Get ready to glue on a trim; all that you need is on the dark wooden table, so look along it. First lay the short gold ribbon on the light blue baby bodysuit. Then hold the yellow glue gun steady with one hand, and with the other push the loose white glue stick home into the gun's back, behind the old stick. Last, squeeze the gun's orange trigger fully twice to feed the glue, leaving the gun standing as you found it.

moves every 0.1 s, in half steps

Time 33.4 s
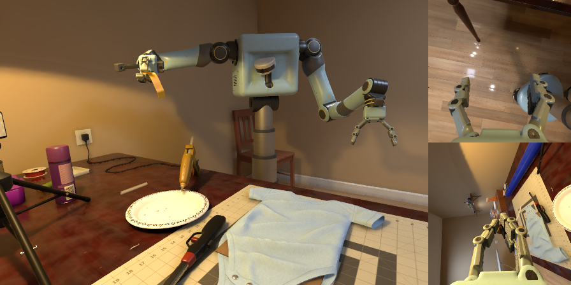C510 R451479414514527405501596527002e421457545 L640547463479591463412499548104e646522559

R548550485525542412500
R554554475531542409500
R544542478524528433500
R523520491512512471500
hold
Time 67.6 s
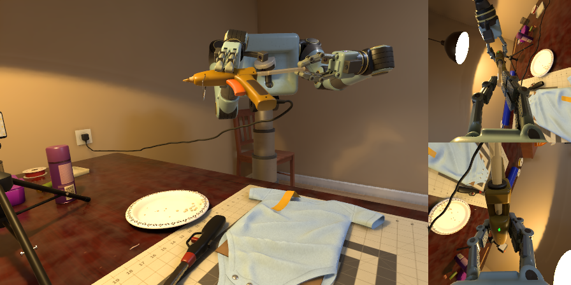C510 R503484405478554419505418444034e508508508 L555482414401506485502596528009e615482502

hold
L492498502
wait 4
L492498502
hold
hold
hold
L492498502
hold
hold
hold
L492498502
hold
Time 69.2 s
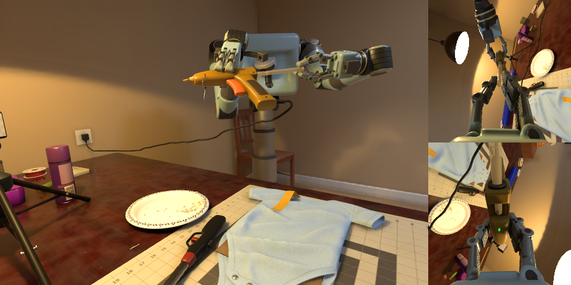C510 R503484405478554419505418444034e508508508 L554482414401506485502596528009e614482502

hold
hold
L492498502
hold
hold
hold
L492498502
hold
hold
hold
L492498502
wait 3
L492500502
hold
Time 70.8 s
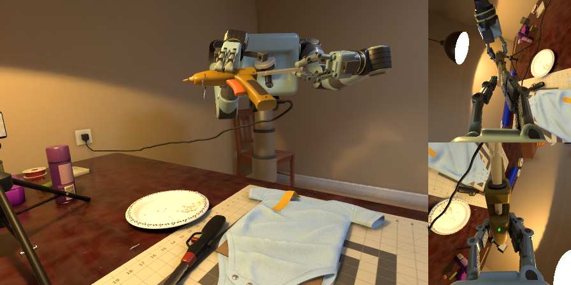C510 R503484405478554419505418444034e508508508 L553482413401506485502596528009e614482502

hold
L494498501
L492498502
hold
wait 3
L492498500
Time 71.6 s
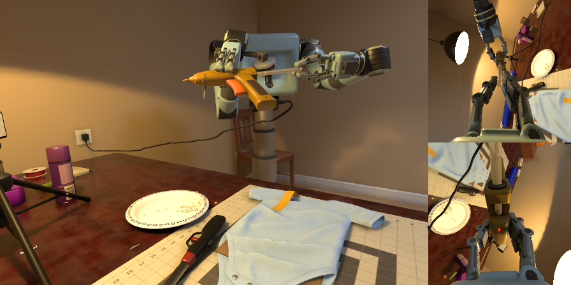C510 R503484405478554419505418444034e508508508 L553482413401506485502596528009e613482502

hold
L494498501
R507498503
L492498502
hold
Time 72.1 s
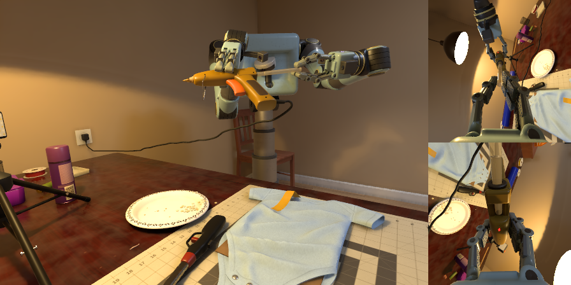C510 R503484405478554419505418444034e508508508 L552482413401506485502596528009e613482501

hold
hold
hold
L492498502
hold
hold
hold
hold
L492498502
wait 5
L492498502
hold
hold
hold
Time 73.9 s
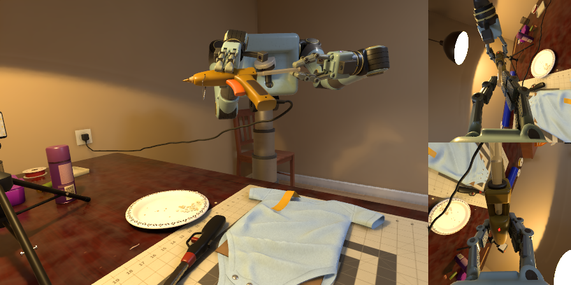C510 R503484405478554419505418444034e508508508 L551482413401506485502596528009e613481501

hold
L492498502
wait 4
L492500502
hold
hold
L494498501
hold
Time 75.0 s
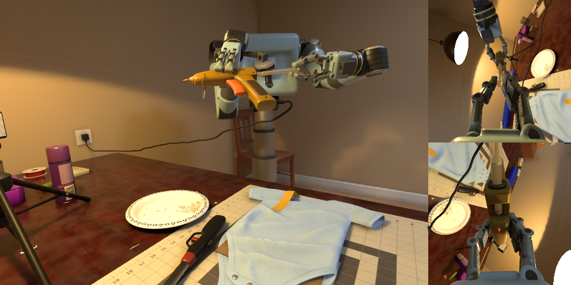C510 R503484405478554419505418444034e508508508 L551482413401506485502596528009e613481501

L492498502
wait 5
L492498502
hold
hold
L492500502
hold
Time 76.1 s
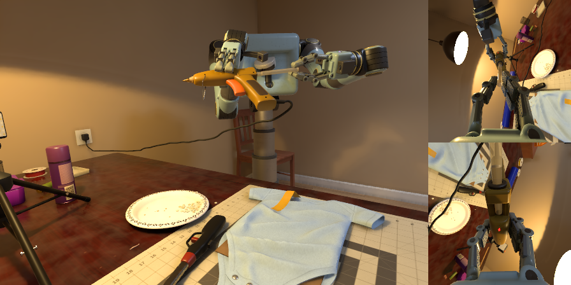C510 R503484405478554419505418444034e508508508 L551482413401506485502596528009e612481501

hold
hold
hold
L492498502
hold
hold
hold
hold
L492498502
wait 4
L492498502
hold
hold
L492498502
hold
hold
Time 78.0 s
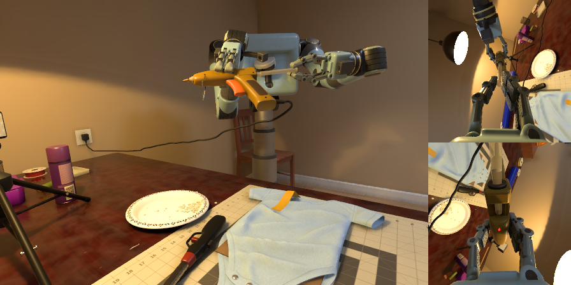C510 R503484405478554419505418444034e508508508 L550482413401506485502596528009e612480501

hold
hold
L492498502
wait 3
L492498502
hold
hold
L492498502
hold
hold
L492498502
hold
hold
L492498502
hold
L492498502
hold
L492498502
hold
hold
L492498502
hold
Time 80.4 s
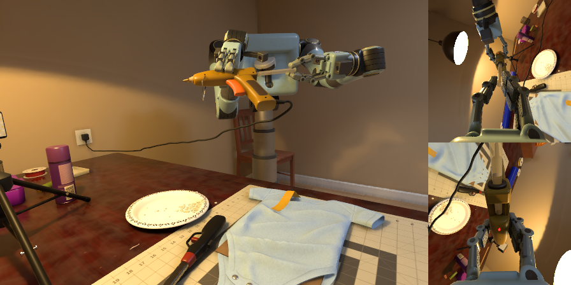C510 R503484405478554419505418444034e508508508 L548482413401506485502596528009e612480501

L492498502
hold
L492498502
hold
L492498502
hold
L492498502
hold
hold
L492498502
hold
hold
L492498502
hold
hold
hold
L492498502
hold
hold
L492498502
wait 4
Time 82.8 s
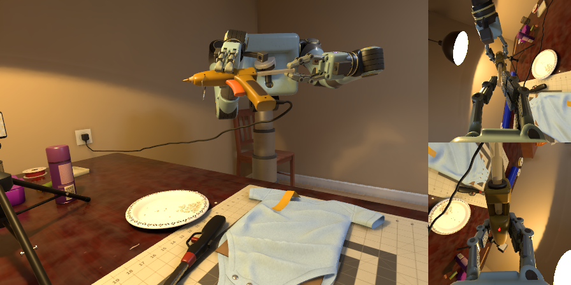C510 R503484405478554419505418443034e508508508 L548482412401506485502596528009e611479500

L498498502
L505498505
L507498505
L507498505
L506498501
hold
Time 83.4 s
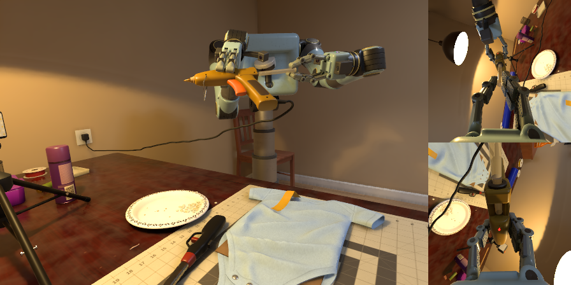C510 R504484405478554419505418444034e508508508 L549482413401506485502596528009e612480501

hold
hold
L498500500
L492500500
L487500499
L487498499
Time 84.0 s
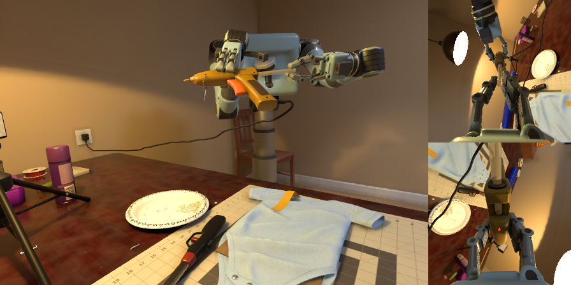C510 R503484405478554419505418443034e508508508 L548483412401506485502596528009e611479500

L488498501
L490498500
L490498502
L490498502
L490498502
